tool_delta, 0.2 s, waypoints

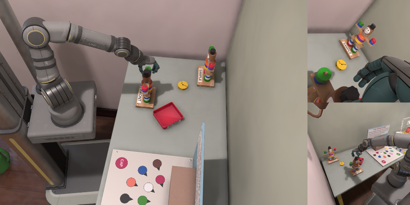R -34 990 850, -3 100 3, 97 2 23, 37, tips 13 14 104, 18 63 105, 3 63 106. Base. Camera 1961, -1 83 56, 100 1 0

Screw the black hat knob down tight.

R509524500500501499488t500502500i500499500m500500500 B500501500
